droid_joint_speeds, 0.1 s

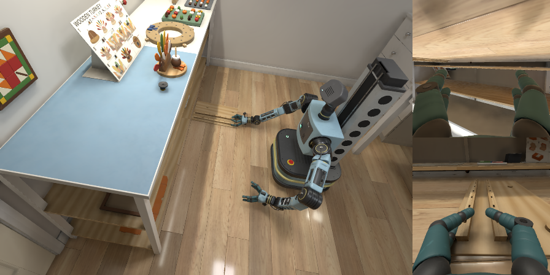R joints 5 40 -33 57 -126 -28 -93, 543 -428 37, 97 -3 -24, -3 -100 0, 17, tips 18 -19 129, 19 15 127, -19 48 131, -19 -48 131. L joints 59 71 -137 100 90 56 -110, 391 311 91, 86 -40 -31, 42 91 0, 112, tips 19 66 131, 19 -66 131, -19 -66 131, -19 66 131. Torso joints 31. Base. Camera 692 1085 1468, 3 -66 -75, -99 -14 8

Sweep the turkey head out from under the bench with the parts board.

[0.02, -0.05, 0.02, 0.01, 0.01, 0.03, -0.06, 1.00, 0.000, 0.126, -0.060, 0.000, -0.173, -0.103, 0.000, -0.196, -0.070, 0.000, 0.203, -0.069, 0.00, 0.00, 0.00, 0.00, 0.00, 0.00, 0.00, 0.00, 0.000, 0.000, 0.000, 0.000, 0.000, 0.000, 0.000, 0.000, 0.000, 0.000, 0.000, 0.000, 0.000, 0.000, 0.000, 0.00]
